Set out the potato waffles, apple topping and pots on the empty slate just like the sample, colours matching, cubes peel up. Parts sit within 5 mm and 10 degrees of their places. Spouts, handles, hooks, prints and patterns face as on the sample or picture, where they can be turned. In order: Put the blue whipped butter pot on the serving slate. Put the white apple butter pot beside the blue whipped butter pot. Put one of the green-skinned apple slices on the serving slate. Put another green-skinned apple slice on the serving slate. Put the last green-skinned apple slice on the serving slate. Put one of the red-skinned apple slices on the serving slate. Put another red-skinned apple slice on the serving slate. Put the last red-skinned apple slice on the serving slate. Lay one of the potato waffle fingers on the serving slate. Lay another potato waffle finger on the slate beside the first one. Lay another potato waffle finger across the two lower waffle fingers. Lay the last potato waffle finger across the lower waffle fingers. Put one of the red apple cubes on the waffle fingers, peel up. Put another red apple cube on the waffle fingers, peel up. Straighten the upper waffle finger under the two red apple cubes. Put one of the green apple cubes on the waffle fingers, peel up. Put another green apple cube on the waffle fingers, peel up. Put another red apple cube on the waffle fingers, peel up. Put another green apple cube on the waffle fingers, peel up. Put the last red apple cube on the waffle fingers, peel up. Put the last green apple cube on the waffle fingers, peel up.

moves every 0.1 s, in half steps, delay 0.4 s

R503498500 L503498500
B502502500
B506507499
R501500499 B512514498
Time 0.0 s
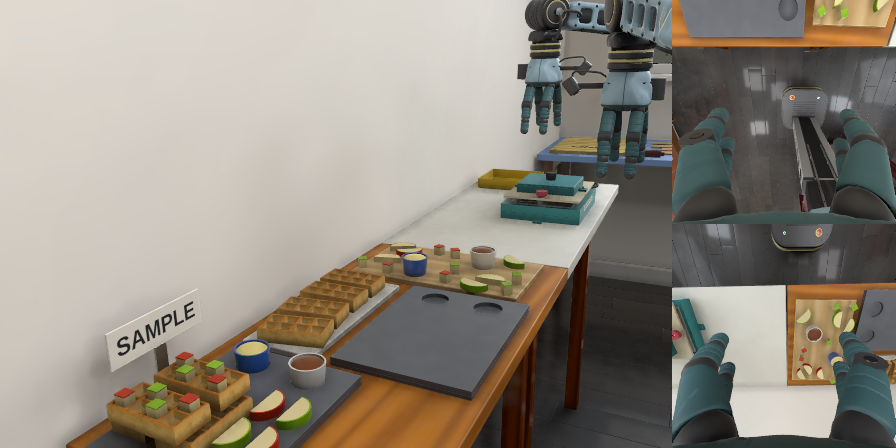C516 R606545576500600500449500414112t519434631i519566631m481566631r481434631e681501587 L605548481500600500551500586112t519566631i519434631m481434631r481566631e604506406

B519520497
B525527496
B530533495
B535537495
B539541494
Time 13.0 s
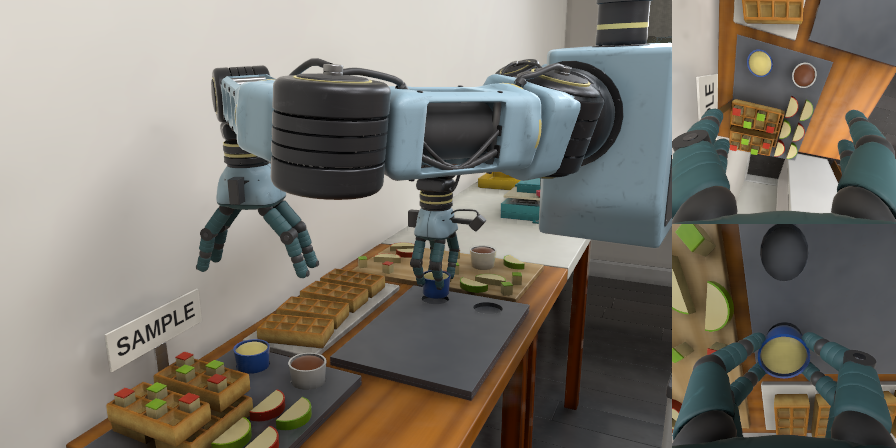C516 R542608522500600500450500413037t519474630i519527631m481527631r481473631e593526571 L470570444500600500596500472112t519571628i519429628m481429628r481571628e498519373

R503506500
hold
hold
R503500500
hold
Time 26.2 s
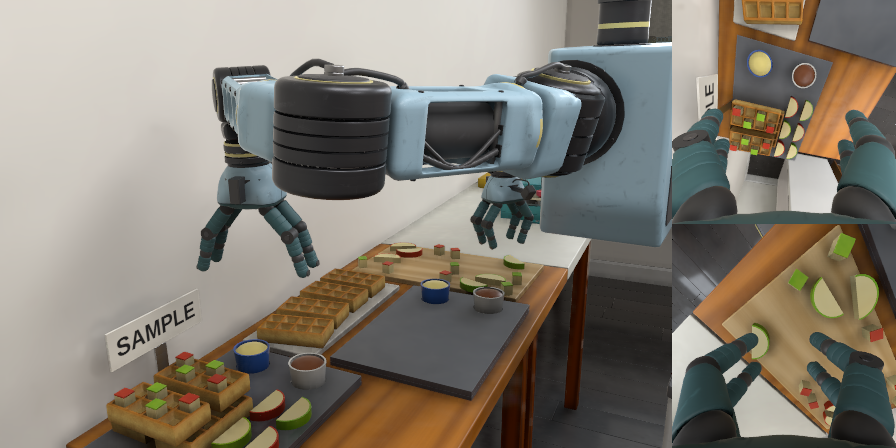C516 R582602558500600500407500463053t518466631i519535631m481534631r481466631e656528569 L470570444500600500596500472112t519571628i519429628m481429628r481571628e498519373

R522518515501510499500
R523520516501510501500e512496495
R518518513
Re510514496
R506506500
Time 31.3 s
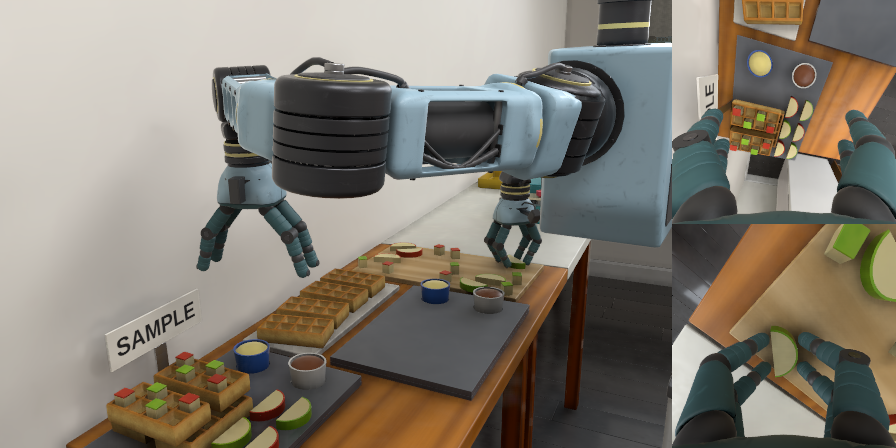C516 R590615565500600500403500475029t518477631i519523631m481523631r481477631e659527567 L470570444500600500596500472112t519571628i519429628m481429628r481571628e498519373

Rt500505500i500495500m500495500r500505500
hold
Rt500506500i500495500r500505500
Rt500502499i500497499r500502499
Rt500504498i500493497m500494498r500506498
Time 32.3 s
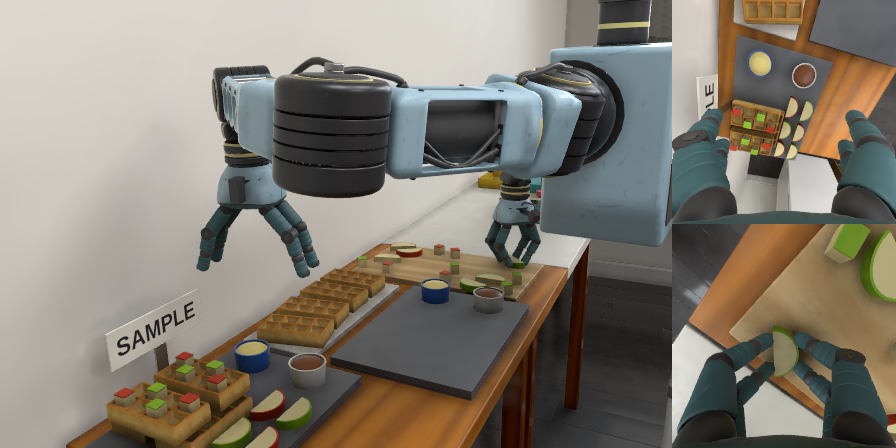C516 R590615565500600500403500475019t518483631i519518631m481518631r481482631e659527567 L470570444500600500596500472112t519571628i519429628m481429628r481571628e498519373

R472458441500458500500
R459458418500440500500
R448464401500428500500
R444472393500420500500
R442478390500418500500
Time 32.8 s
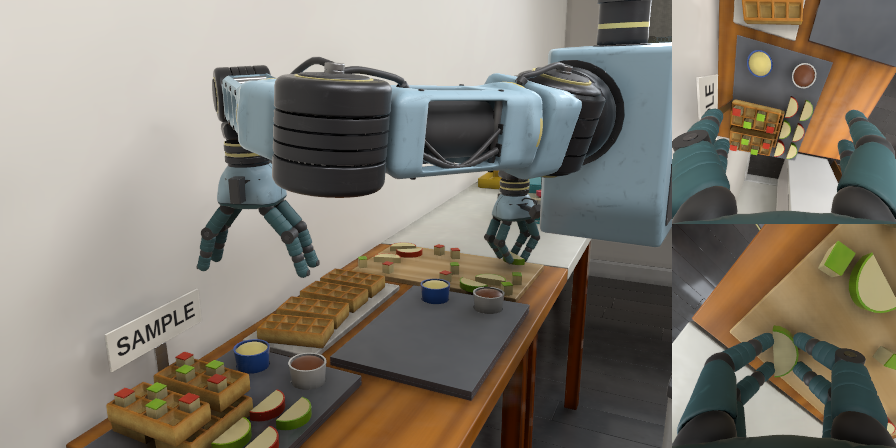C516 R588612562500600500406500467018t518483631i519517631m481517630r481482630e659526567 L470570444500600500596500472112t519571628i519429628m481429628r481571628e498519373

R443484389499418501500e386534533
R443488389499418501500
R446490389499418501500
R446492389500418500500
R443494389500418500500
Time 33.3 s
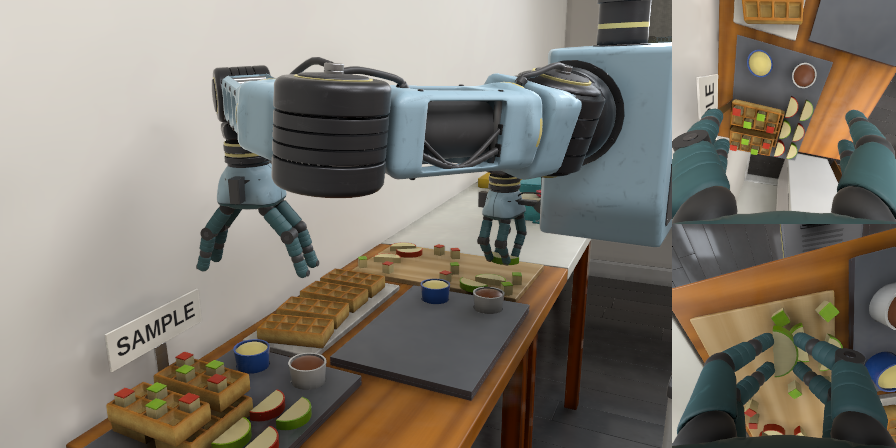C516 R577605540501600500437501422018t518483631i519517631m481517630r481482630e645532573 L470570444500600500596500472112t519571628i519429628m481429628r481571628e498519373

R443496389499418501500
R443500389499418501500e356522460
R444502388499418501500e360514447
R446504389499418501500e368510435
R446506389499418501500e379510427
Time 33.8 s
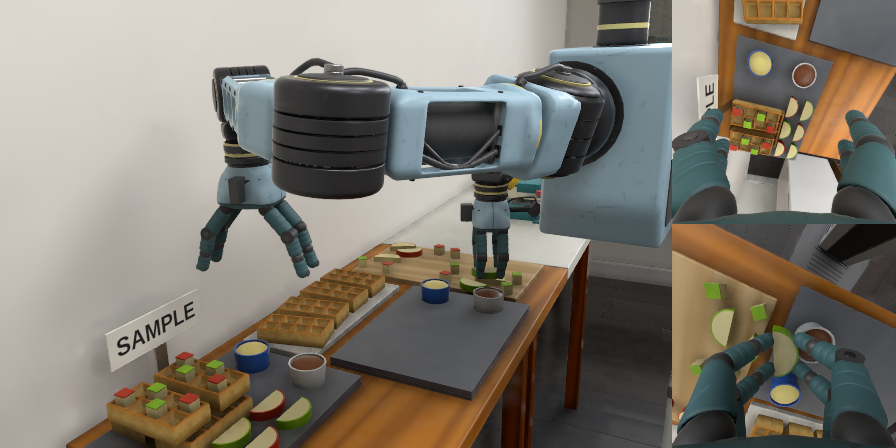C516 R565603516501600501494501400018t518483631i519517631m481517630r481482630e615539576 L470570444500600500596500472112t519571628i519429628m481429628r481571628e498519373

R446508392499420501500e392510420
R448512398499424501500e407508418
R454518409499432501500e423502424
R463520425499444501500e444506434
R474522445499458501500e462506451
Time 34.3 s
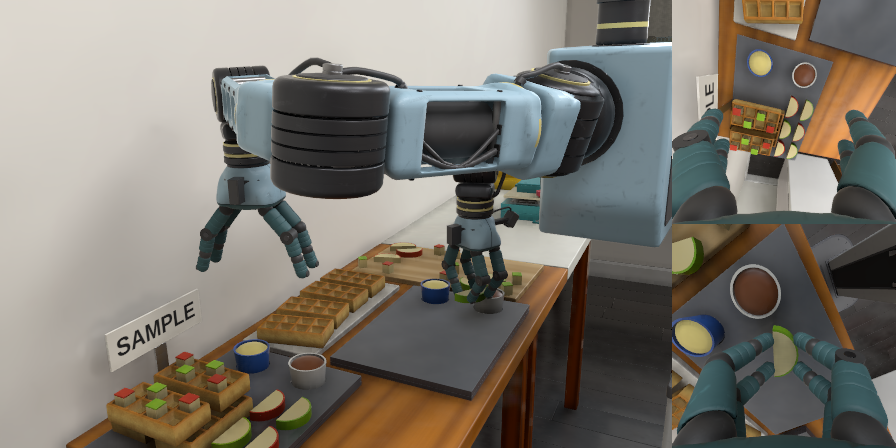C516 R552604492501600501553501415018t518483631i519517631m481517630r481482630e585543563 L470570444500600500596500472112t519571628i519429628m481429628r481571628e498519373

R483522464497472503500
R491518481
R497510494499494501500
hold
hold
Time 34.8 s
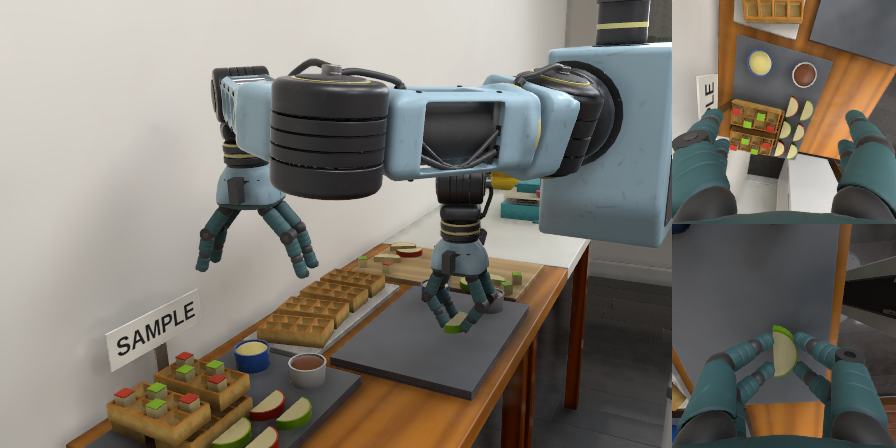C516 R544608475501600501584500446018t518483631i519517631m481517630r481482630e569544547 L470570444500600500596500472112t519571628i519429628m481429628r481571628e498519373

hold
R500506500
R500512500499498501500
R501518501
R503522500
R503520500
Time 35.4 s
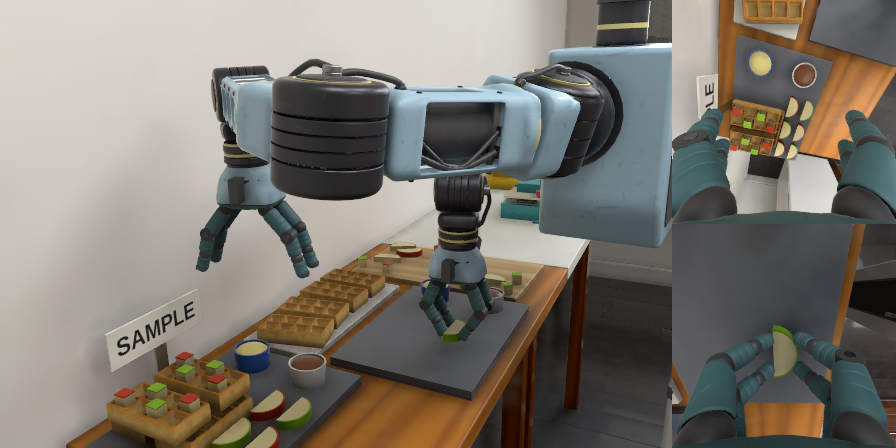C516 R543610473500600500587500450018t518483631i519517631m481517630r481482630e568545545 L470570444500600500596500472112t519571628i519429628m481429628r481571628e498519373

R503514500
hold
hold
hold
R503500500t500503499i500495499m500495499r500505499
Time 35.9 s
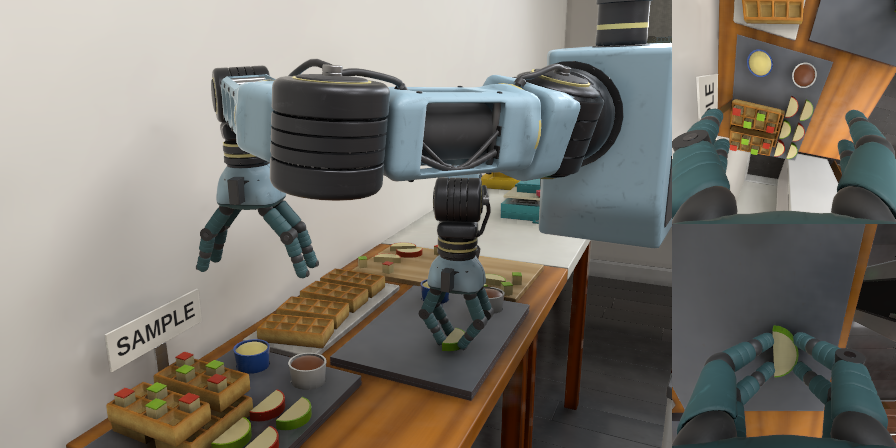C516 R542614473500600500587500451018t518483631i519517631m481517630r481482630e568547545 L470570444500600500596500472112t519571628i519429628m481429628r481571628e498519373

Rt500501500i500498500m500498500r500502500
Rt500499500i500501500m500501500r500499500
Rt500497500i500503500m500503500r500497500
Rt500496500i500504500m500504500r500496500
hold
Rt500497500i500503500
hold
Rm500501500r500499500
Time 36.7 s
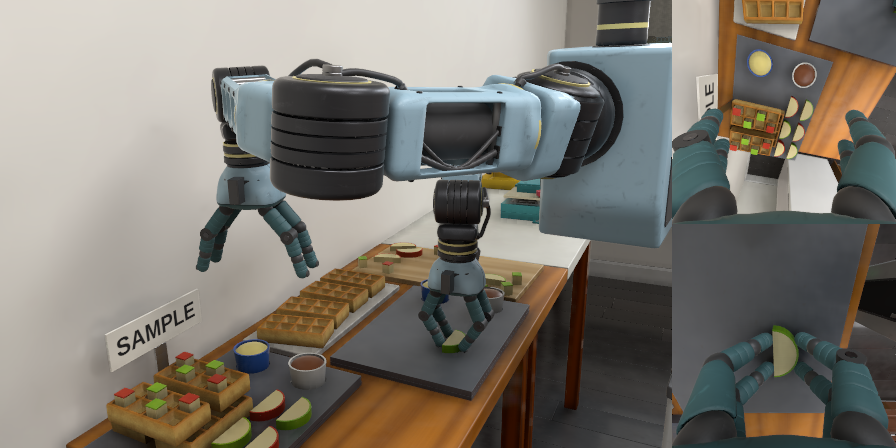C516 R542615473500600500587500451023t518481631i519519631m481520631r481480631e568547545 L470570444500600500596500472112t519571628i519429628m481429628r481571628e498519373

R501494501m500501500r500499500
R504484504500498500500m500501500
R511464517500488500500
R521446538500476500500
R534442569500454500500
R546450596500436500500
R556462612501424499500
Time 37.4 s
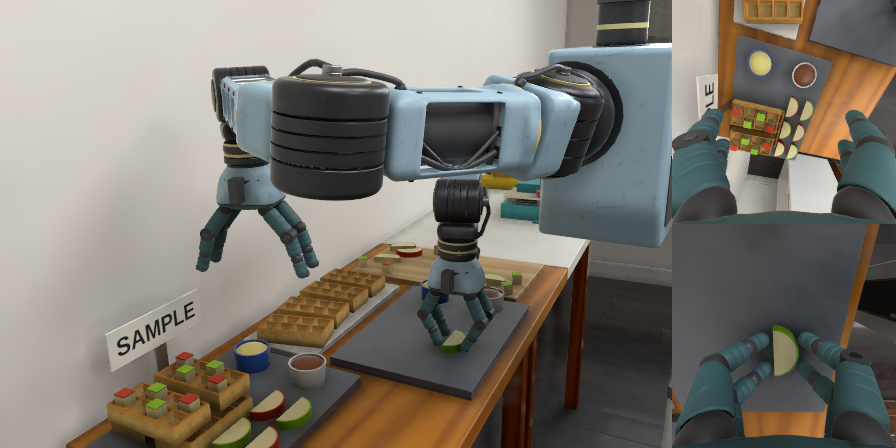C516 R542614474500600500587500451030t518477631i519523631m481523631r481477631e568547545 L470570444500600500596500472112t519571628i519429628m481429628r481571628e498519373

R560474620501420499500
R561486621501418499500
R561496621501418499500
R561502621501416499500
R561506621501416499500e640462547
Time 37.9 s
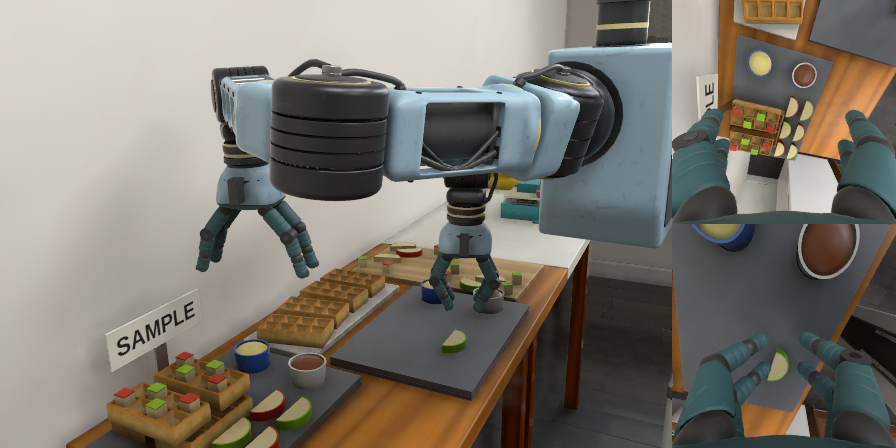C516 R549604489499600499599501483030t518477631i519523631m481523631r481477631e578538559 L470570444500600500596500472112t519571628i519429628m481429628r481571628e498519373

R560512620501418499500
R557516617501422499500
R553518607501428499500
R548520592501438499500
R536520571503452500500
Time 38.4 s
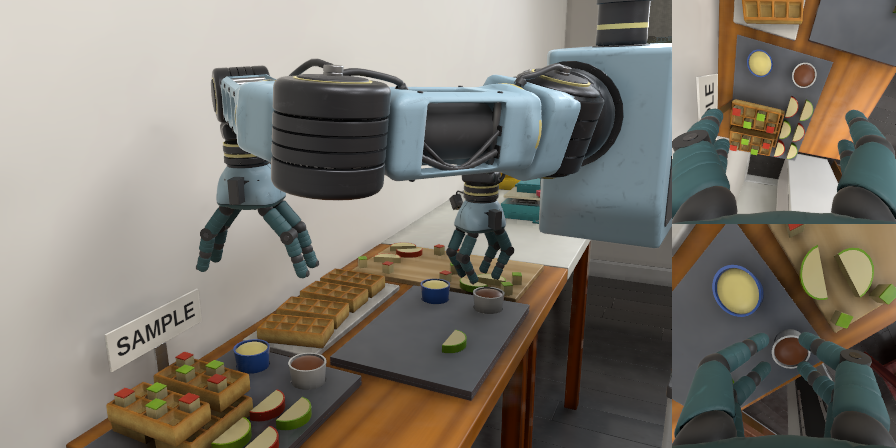C516 R561602515500600499590500543030t518477631i519523631m481523631r481477631e605529575 L470570444500600500596500472112t519571628i519429628m481429628r481571628e498519373

R527520552503464500500
R515514530501478499500
R508510514500488500500
R504506504
hold
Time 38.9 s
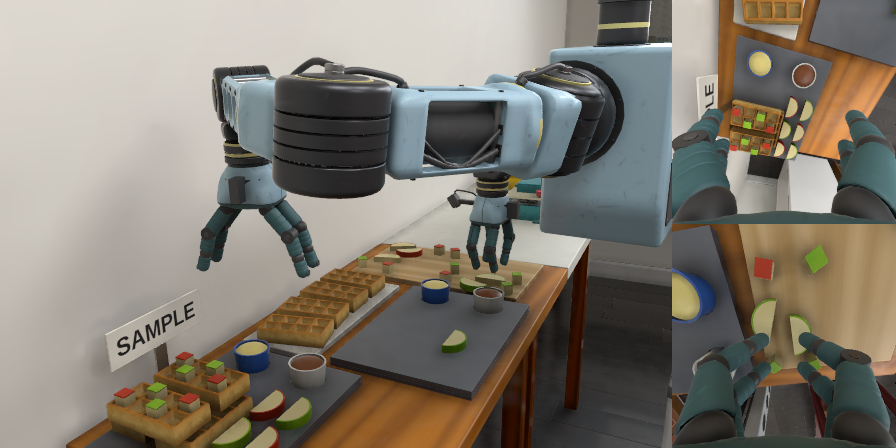C516 R571606537500600499558500581030t518477631i519523631m481523631r481477631e631527577 L470570444500600500596500472112t519571628i519429628m481429628r481571628e498519373

hold
hold
R501508499i500499500m500499500r500501500
R501518499t500504499i500493498m500494498r500507498
R501528499t501500500i500499500m500499500r500501500
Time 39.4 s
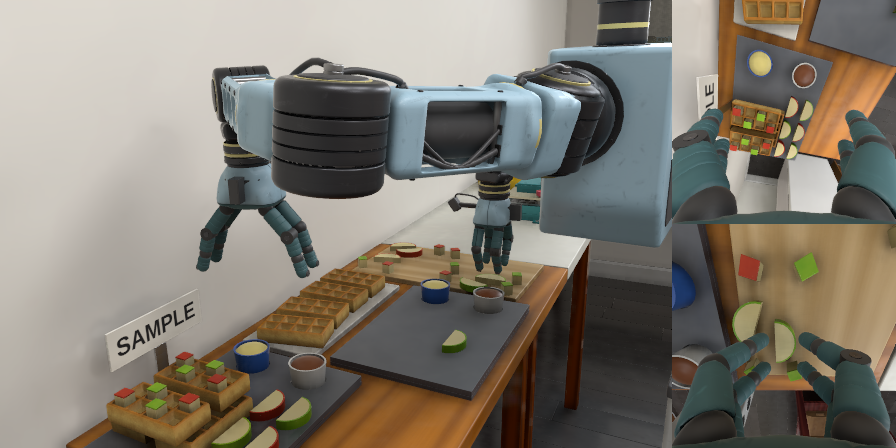C516 R573609541500600500549500587030t518477631i519523631m481523631r481477631e635527576 L470570444500600500596500472112t519571628i519429628m481429628r481571628e498519373

R501530499
R503528497t500499501i500503501
R503520500
R503512500
hold
Rr500499500
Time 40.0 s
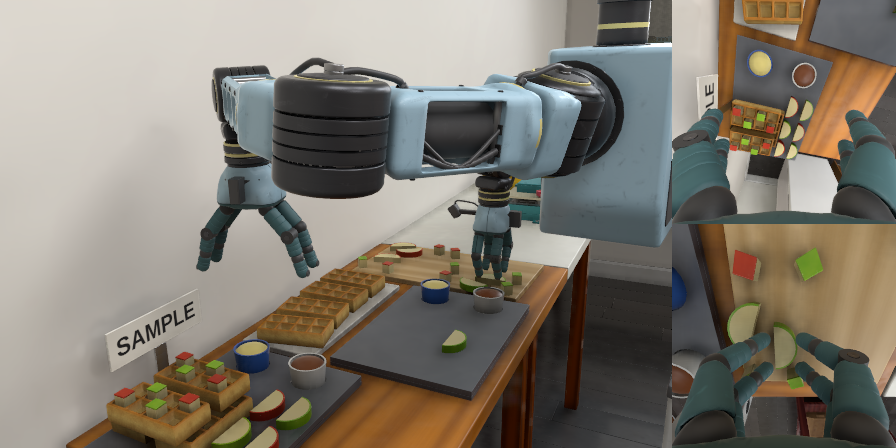C516 R573613540500600500549500587026t519478631i519521631m481521630r481479631e634528577 L470570444500600500596500472112t519571628i519429628m481429628r481571628e498519373

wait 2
Rt500506500i500495500m500496500r500505500
Rr500505500
Ri500495500m500496500
Rt500502499i500497499
Rt500505498i500493497m500494498r500506498
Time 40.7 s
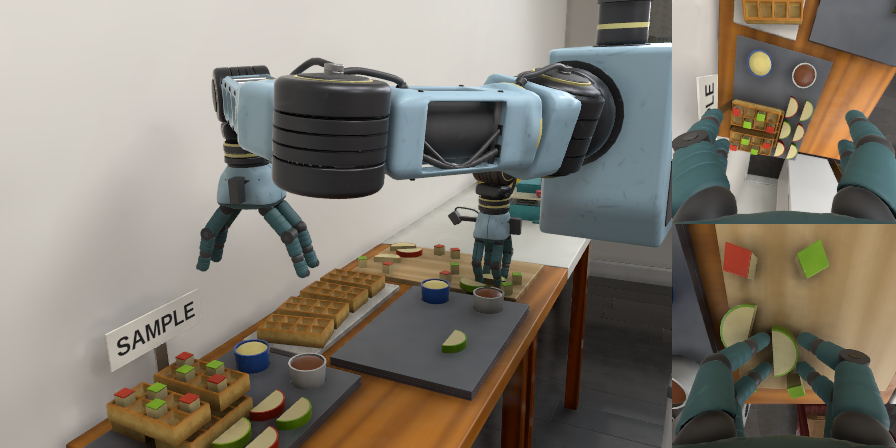C516 R573616541500600500550500587028t519478631i519522631m481522631r481478631e633529577 L470570444500600500596500472112t519571628i519429628m481429628r481571628e498519373

Ri500491497m500493498r500508498
R501496499i500492497r500507497
R501490499i500493498m500494498
R499472490500506500500r500506498
R494450476500512500500e489484502
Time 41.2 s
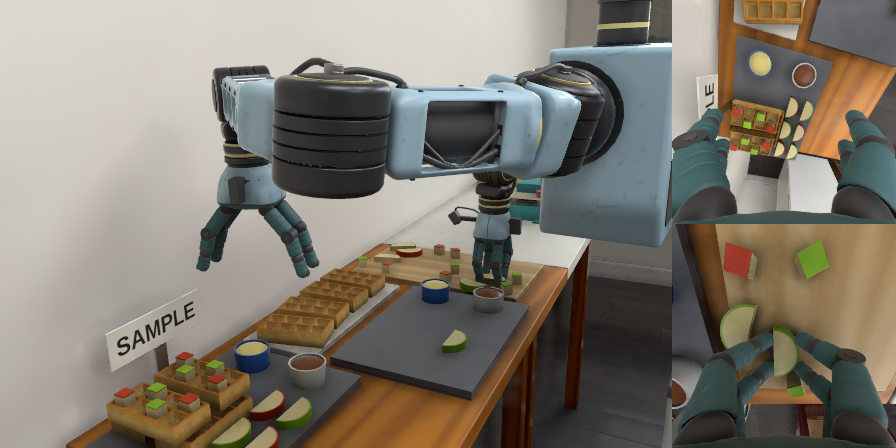C516 R573616541500600500550500587019t519483631i519518631m481518631r481482631e633529577 L470570444500600500596500472112t519571628i519429628m481429628r481571628e498519373

R483434447500526500500e459478506
R470432415500544500500
R460444387500558500500
R454460368500568500500
R451476360500572500500
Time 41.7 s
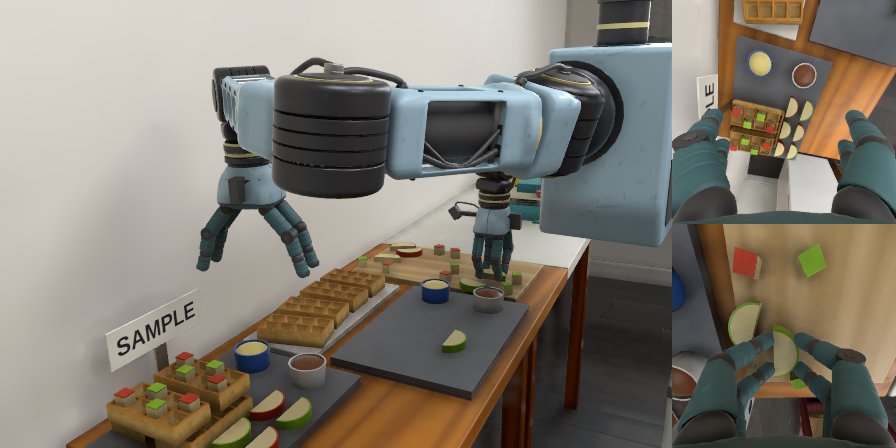C516 R572611539500600500552500585018t519483631i519518631m481517631r481482630e633528577 L470570444500600500596500472112t519571628i519429628m481429628r481571628e498519373

R451490354500574500500
R451500354499574501500e334538431
R451506354499576501500e347540415
R451512354497576503500
R451516354499576501500
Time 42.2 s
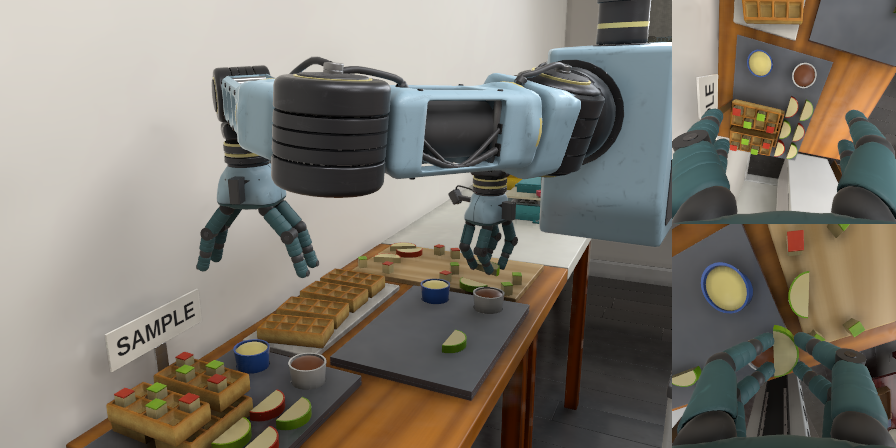C516 R564600516500600501582499557018t519483631i519518631m481517631r481482630e607527576 L470570444500600500596500472112t519571628i519429628m481429628r481571628e498519373

R451520357497574503500
R452524361499572501500
R456528371498568504500
R460530384500560503500
R469528406498550504500
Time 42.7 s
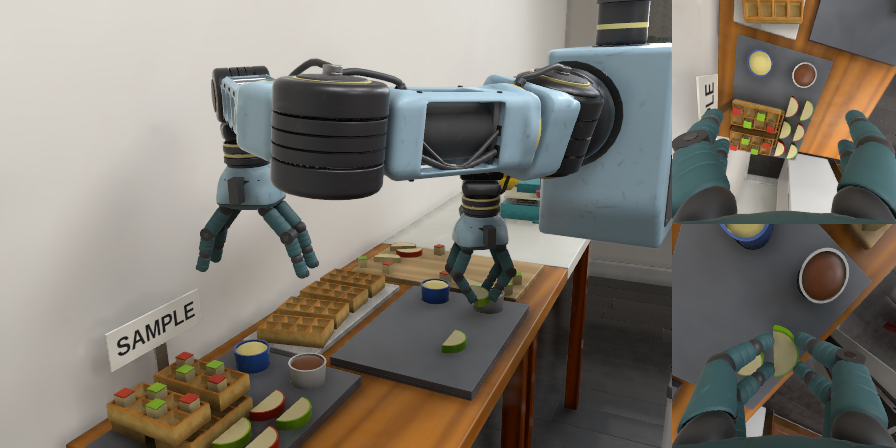C516 R553602485501600501600499506018t519483631i519518631m481517631r481482630e575536557 L470570444500600500596500472112t519571628i519429628m481429628r481571628e498519373

R477526431497536503500
R485520457497524503500 L504498502
R491516478499514501500
hold
hold
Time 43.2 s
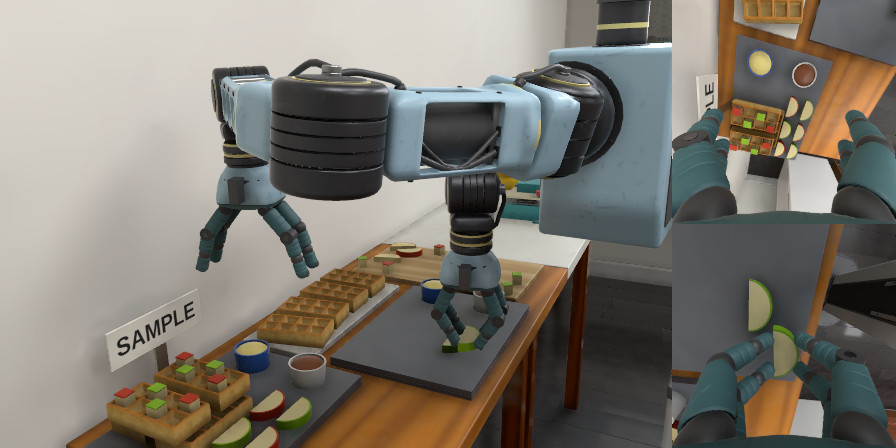C516 R544607458501600502591500459018t519483631i519518631m481517631r481482630e561546531 L470570444500600500596500472112t519571628i519429628m481429628r481571628e498519373

hold
R503500500
hold
hold
R506506500499498501500
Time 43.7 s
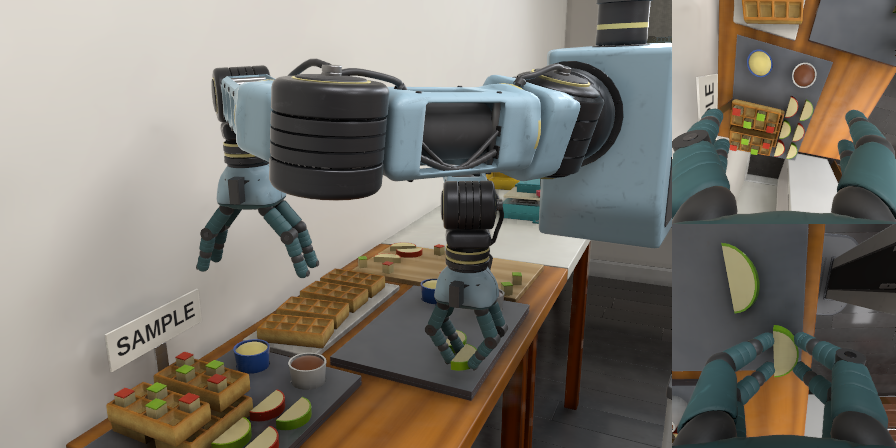C516 R542611452500600501586500449018t519483631i519518631m481517631r481482630e560548526 L470570444500600500596500472112t519571628i519429628m481429628r481571628e498519373

R507512502499496501500
R507516502499494501500
R506518500
R503516500
R503512500
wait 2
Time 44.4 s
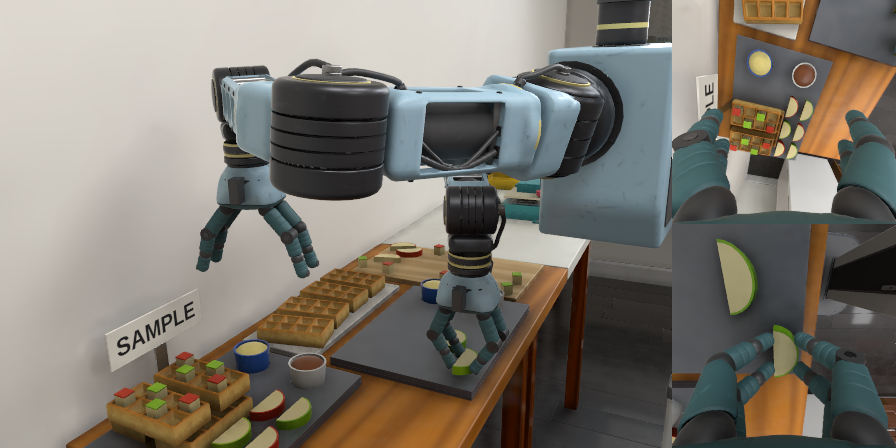C516 R542613452500600500587500451018t519483631i519518631m481517631r481482630e561549526 L470570444500600500596500472112t519571628i519429628m481429628r481571628e498519373

R503500500
R503500500
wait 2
Rt500502499i500496499m500497499r500503499
Rt500501500i500501500m500501500r500501500
Rt500498500i500502500m500502500r500498500
Rt500496500i500504500m500504500r500496500
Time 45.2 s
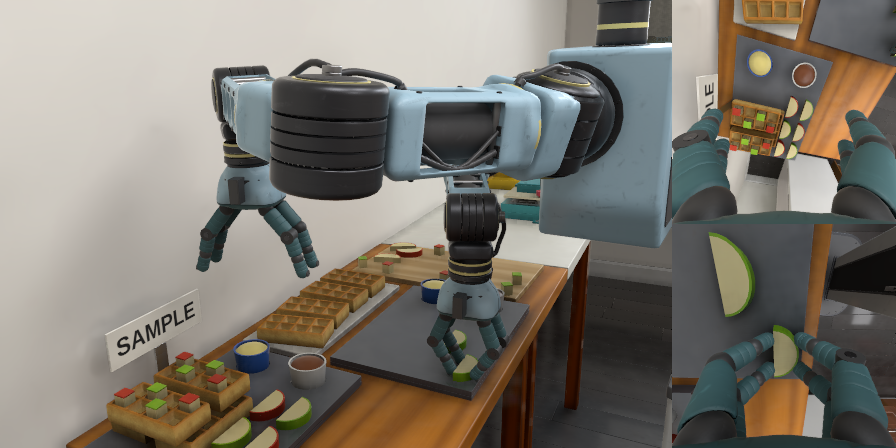C516 R542615452500600500588500452019t519483631i519518631m481518631r481482631e561550526 L470570444500600500596500472112t519571628i519429628m481429628r481571628e498519373

Rt500495500i500504500m500504500r500496500
Rt500496500i500502500m500502500
Ri500501500m500502500r500498500
Ri500501500
R503496500t500499500
R503490500r500499500
R505476512500496500500
R509458527500488500500
R515446554500476500500
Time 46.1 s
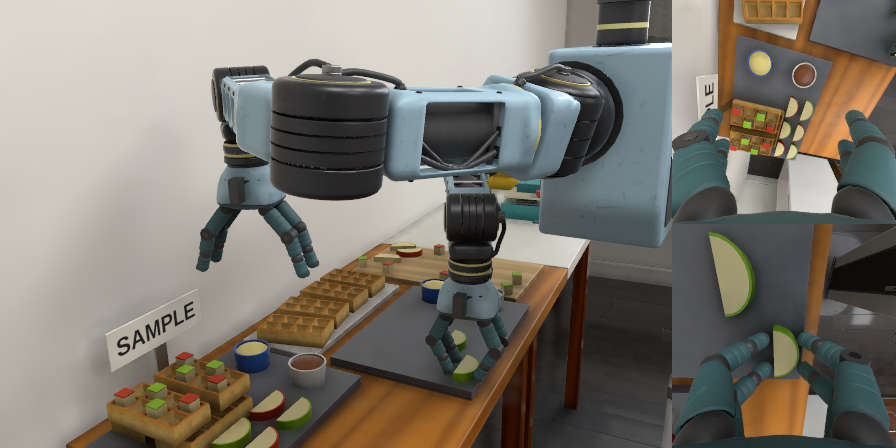C516 R542615452500600500588500452029t519477631i519523631m481523631r481477631e561550526 L470570444500600500596500472112t519571628i519429628m481429628r481571628e498519373

R520446580500466500500
R525458600501458499500
R530470609501454499500
R530480611501452499500
R530486611501452499500
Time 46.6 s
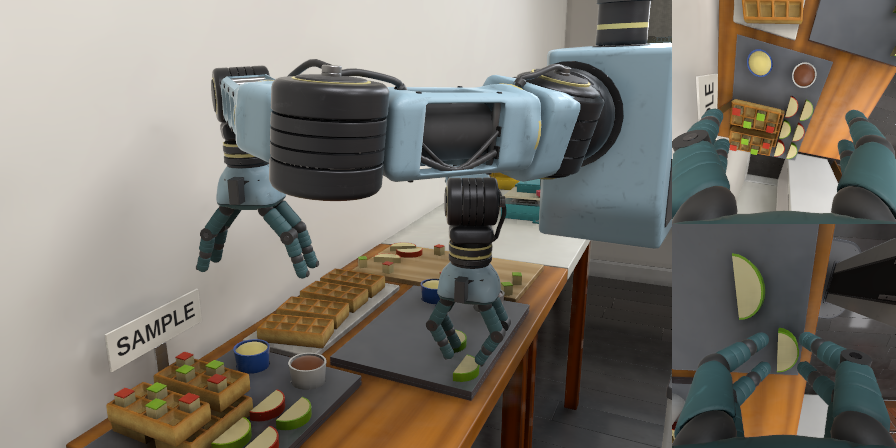C516 R543609456499600500590500457031t519477631i519523631m481523631r481477631e561547531 L470570444500600500596500472112t519571628i519429628m481429628r481571628e498519373

R529492613501450499500
R529496613501450499500
R530500614501452499500
R531502613501452499500
R531506613501452499500
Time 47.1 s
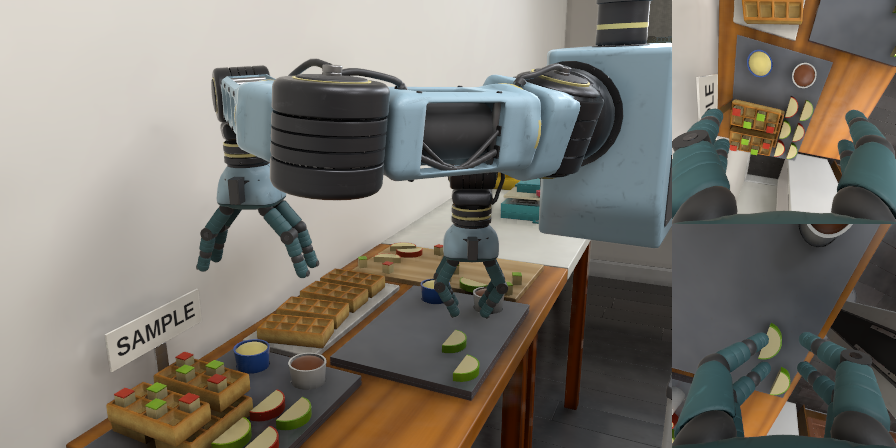C516 R548602479500600499599500489031t519477631i519523631m481523631r481477631e571539552 L470570444500600500596500472112t519571628i519429628m481429628r481571628e498519373

R530508611501452499500
R529510610501452499500
R527512608500452500500
R528516603501456501500
R525518591501460501500e583484516
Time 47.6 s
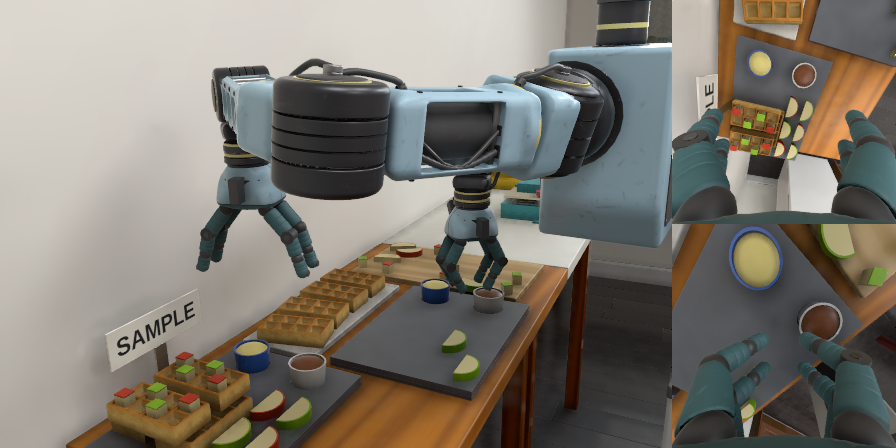C516 R554602503500600499597500525031t519477631i519523631m481523631r481477631e590533569 L470570444500600500596500472112t519571628i519429628m481429628r481571628e498519373

R521518576503468500500
R515516557501474499500
R510514537501482499500
R508510520
R505506509
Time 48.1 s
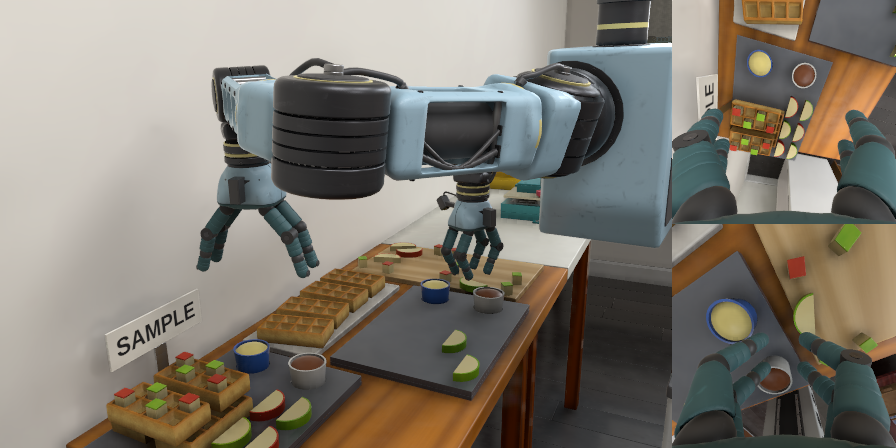C516 R559605526500600499583501556031t519477631i519523631m481523631r481477631e612529577 L470570444500600500596500472112t519571628i519429628m481429628r481571628e498519373

R503502503
hold
hold
R501510499t500501500i500499500m500499500r500501500
R501520499500500503500m500500501
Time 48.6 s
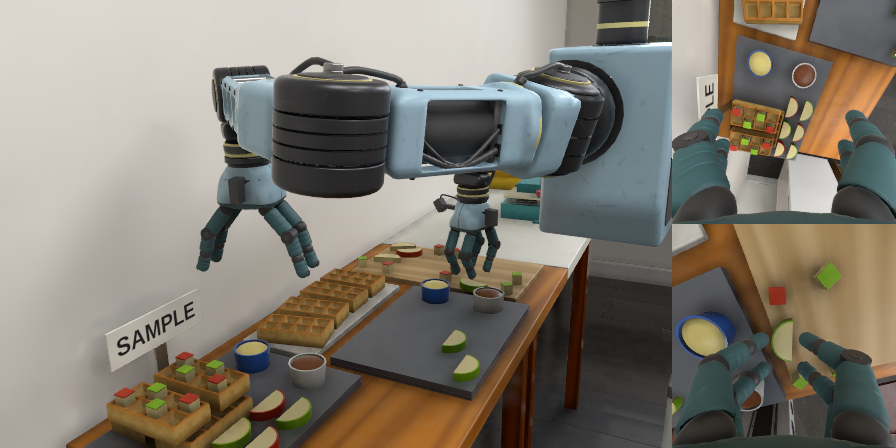C516 R561608534501600500575500566031t519477631i519523631m481523631r481477631e619528577 L470570444500600500596500472112t519571628i519429628m481429628r481571628e498519373

R501530499
R501532499
R501528499
R501522499
Rm500500499
hold
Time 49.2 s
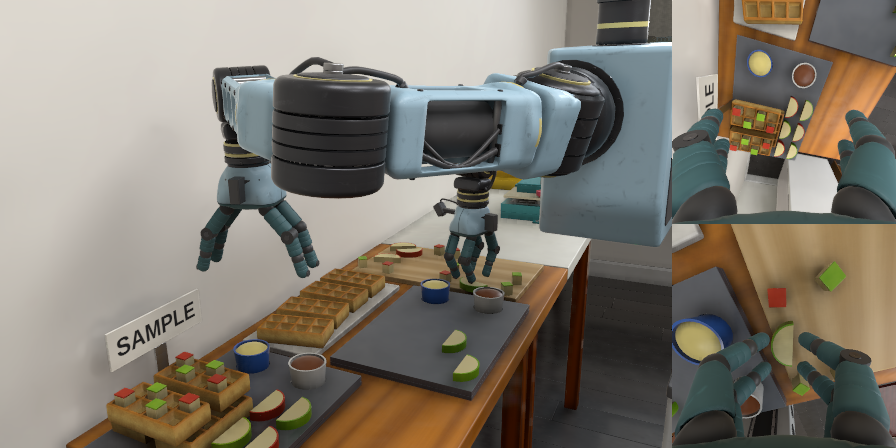C516 R561611534500600500575500566029t519477631i519523631m481523631r481477631e618530577 L470570444500600500596500472112t519571628i519429628m481429628r481571628e498519373

hold
R503500500
hold
hold
Rt500505500i500495500m500496500r500504500
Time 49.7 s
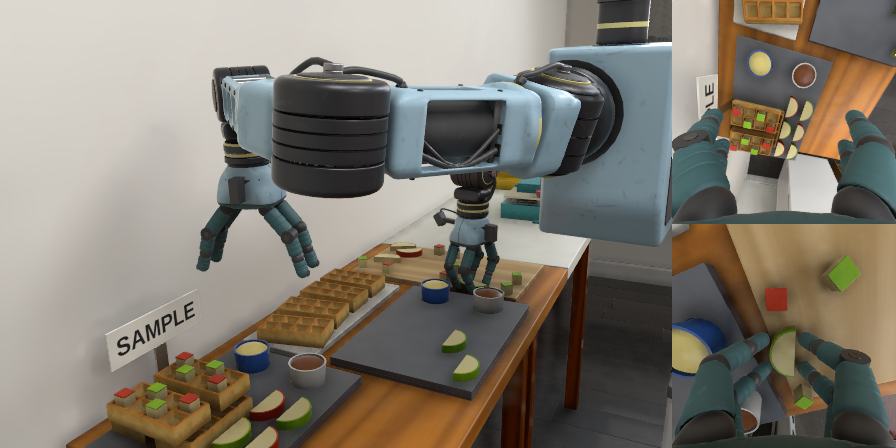C516 R561616534500600500575500566029t519477631i519523631m481523631r481477631e617531577 L470570444500600500596500472112t519571628i519429628m481429628r481571628e498519373

hold
Rt500505500i500495500m500496500r500504500
Rt500503500i500496500m500496500r500504500
Rt500501500m500499500r500502500
Rt500504498i500493497m500494498r500506498
R501496499t500505498i500492497m500493498r500507498
R501490499
R502474490500492500500r500506498
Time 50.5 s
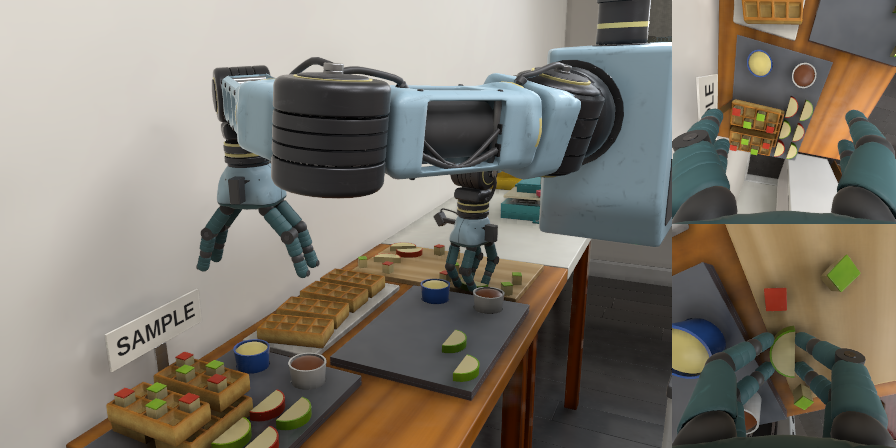C516 R561616534500600500575500566020t519482631i519518631m481519631r481481631e617531577 L470570444500600500596500472112t519571628i519429628m481429628r481571628e498519373

R502452479500478500500
R501440460500458500500
R502442443500440500500
R501454431500426500500e445476494
R501468425501418499500
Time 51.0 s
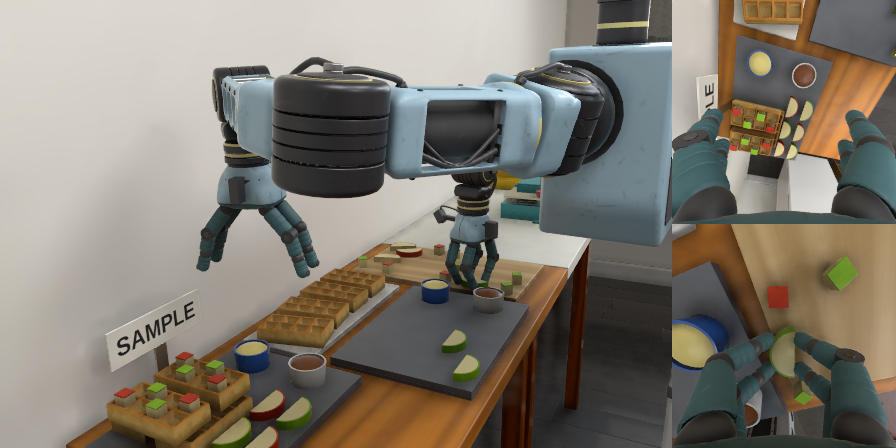C516 R561613533500600500573500568018t519483631i519517631m481518631r481482631e618531577 L470570444500600500596500472112t519571628i519429628m481429628r481571628e498519373

R501478422501416499500
R501486422499416499500
R503492424499416499500
R503498424499416499500
R501502422499416501500
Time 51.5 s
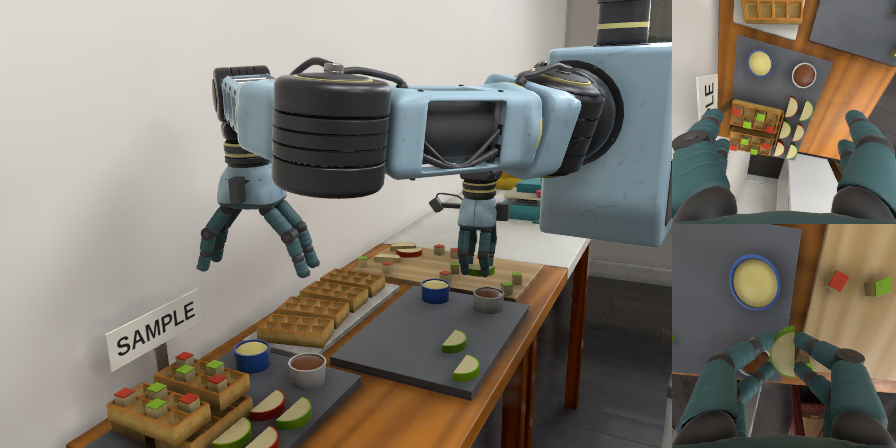C516 R561603520500600501533500594018t519483631i519517631m481518631r481482631e610526576 L470570444500600500596500472112t519571628i519429628m481429628r481571628e498519373

R501506422499416501500
R501512422497416500500
R501516425499418499500e423506449
R502520429500424500500e428504449
R502524438500432500500
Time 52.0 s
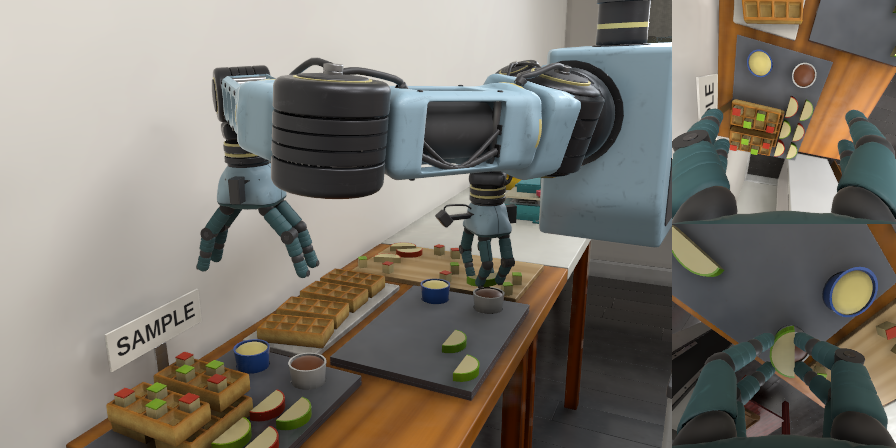C516 R561602503500600501471499596018t519483631i519517631m481518631r481482631e593526571 L470570444500600500596500472112t519571628i519429628m481429628r481571628e498519373

R502528449499444501500
R503530462499458501500
R505526476499472501500
R503518489
hold
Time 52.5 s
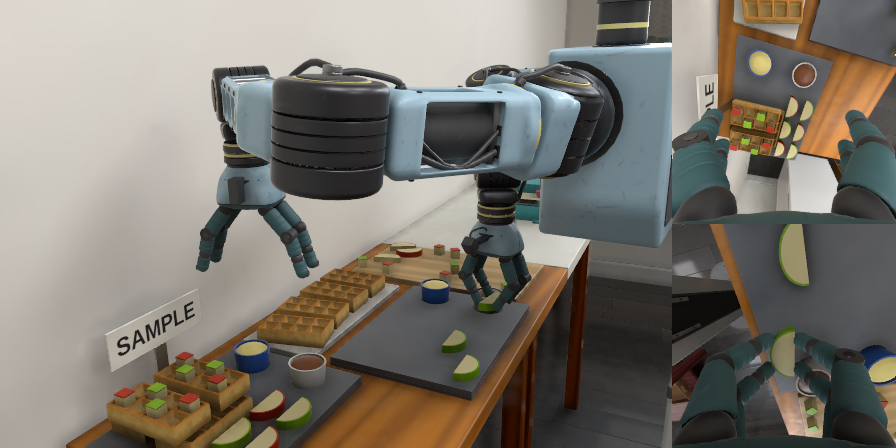C516 R561606488500600501423500564018t519483631i519517631m481518631r481482631e576527560 L470570444500600500596500472112t519571628i519429628m481429628r481571628e498519373

R503504500
hold
R503500500
hold
hold
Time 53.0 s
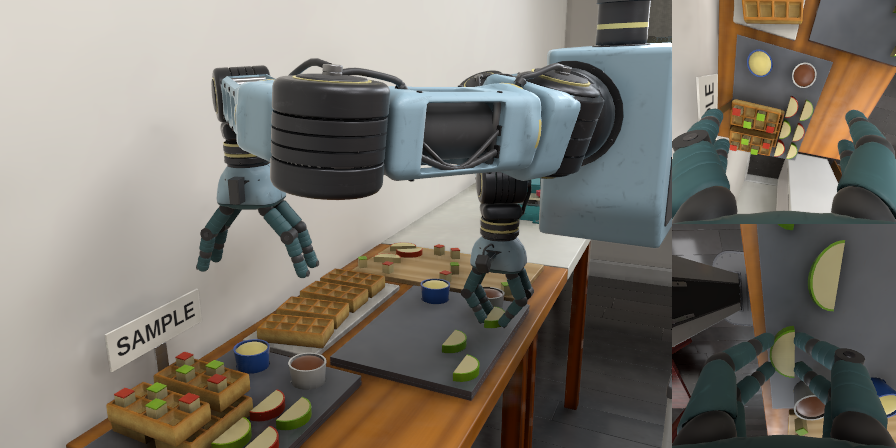C516 R561610484500600501414500551018t519483631i519517631m481518631r481482631e572530555 L470570444500600500596500472112t519571628i519429628m481429628r481571628e498519373

R503506500
R504512499499502499500
R504518499499504499500
R503518500
R503516500
R504512502
R504508502
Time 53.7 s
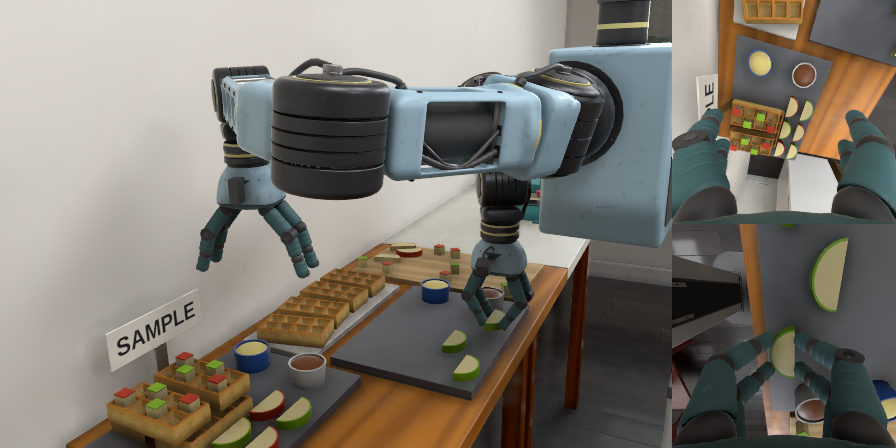C516 R561612484500600500414500551018t519483631i519517631m481518631r481482631e572531555 L470570444500600500596500472112t519571628i519429628m481429628r481571628e498519373

hold
hold
hold
Rt500503499i500495498m500495498r500505498
Rt500501500i500498500m500498500r500502500
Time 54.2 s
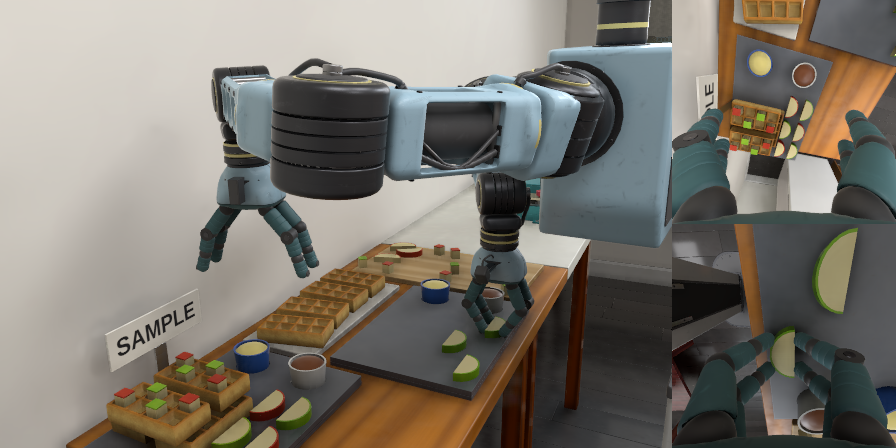C516 R561615484501600500415501552018t519483631i519517631m481518631r481482631e572533555 L470570444500600500596500472112t519571628i519429628m481429628r481571628e498519373

Rt500499500i500501500m500501500r500499500
Rt500497500i500503500m500503500r500497500
Rt500496500i500504500m500504500r500496500
hold
Rt500497500i500503500
Rr500498500
Rm500501500
R503494500t500499500i500501500
R500486503
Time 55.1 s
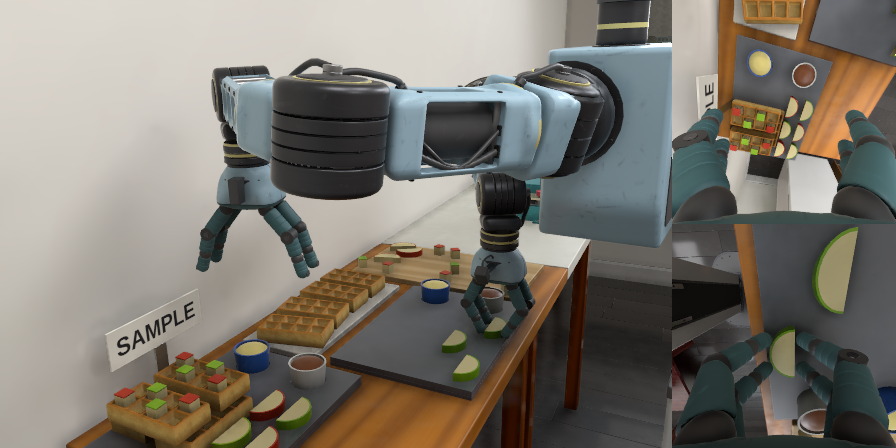C516 R561615484501600500415501552026t519479631i519521631m481522631r481478631e572533555 L470570444500600500596500472112t519571628i519429628m481429628r481571628e498519373

R497464514500506500500
R492444529500512500500
R481436559500522500500
R472438587500532500500
R462450606500540500500
R459462615501544501500
